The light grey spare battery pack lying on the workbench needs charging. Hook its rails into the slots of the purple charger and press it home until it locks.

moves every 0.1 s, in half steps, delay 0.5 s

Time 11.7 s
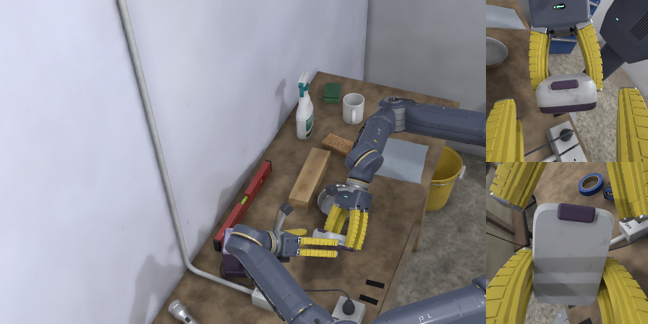C544 R537839512465561429446549568074e593827629 L524831508582547533555452432110e528815423

L500502500500500500460
L500502500500500500460
L500500500500500500460
hold
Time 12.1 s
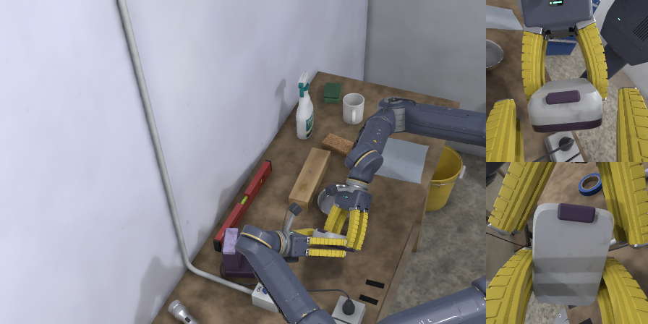C544 R536839512465561429446549568074e593827629 L529833510582546533555452432110e530819421

hold
L500500500500500500460
L500500500500500500471
hold
hold
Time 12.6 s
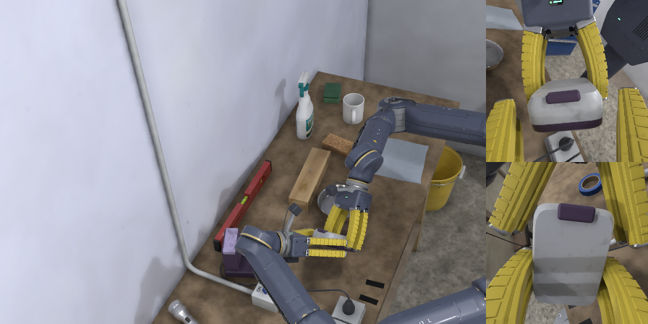C544 R536839512465561429446549568074e593827629 L529833510582546533555452432110e530820421

hold
hold
hold
R500500500500500500534
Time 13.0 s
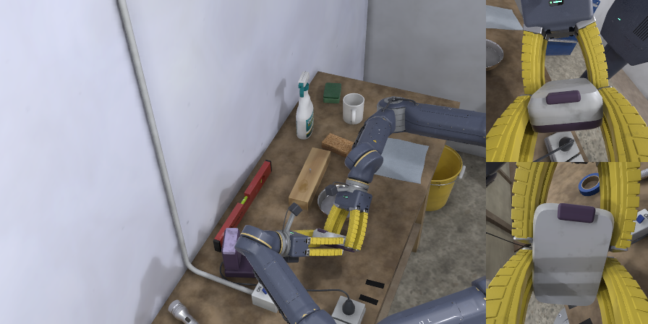C544 R536839512465561429446549568074e593827629 L529833510582546533555452432074e530820421

hold
hold
hold
hold
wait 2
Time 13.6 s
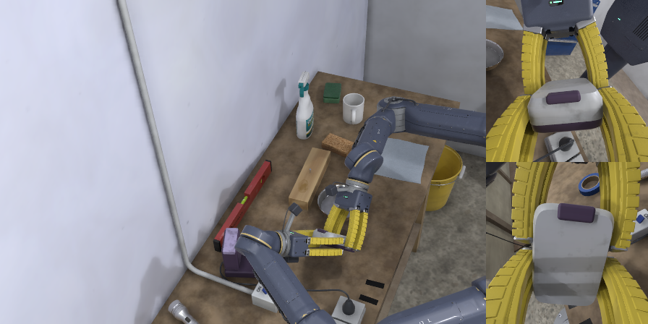C544 R536839512465561429446549568074e593827629 L529833510582546533555452432074e530820421

hold
R505492509 L500498500498498500500
R514478524 L498500498492496501500
R522460543 L495502497484492504500
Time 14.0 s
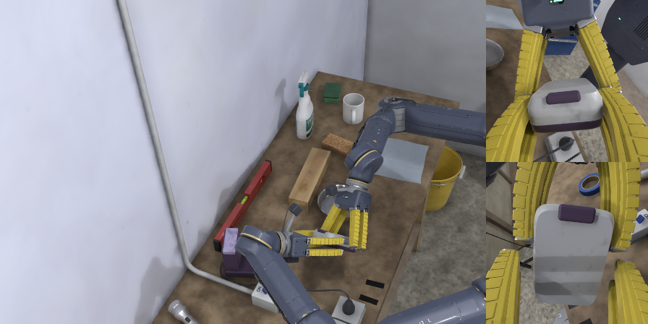C544 R536839512465561429446549568109e593827629 L529833510582547533555452432074e530820421

R529446561 L492506497477486505500
R529444563 L488506500471482508500
R525454551 L484508502469480508500
R516472530500498500500 L480510505469480508500
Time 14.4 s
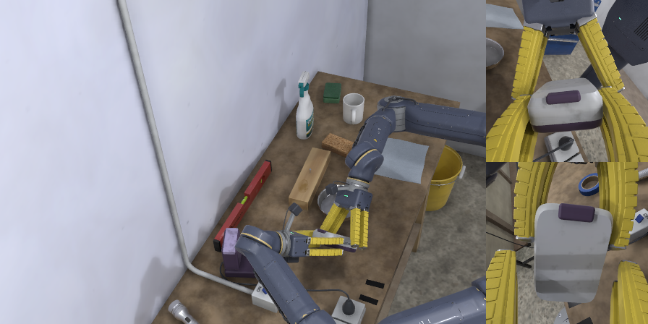C544 R537838513465561429446549568110e593827629 L529833510582547533556451433074e530820421

R506488513 L475512508469478508500
R501498504 L471510512471478510500
L470512514471476510500
L468512517473476510500
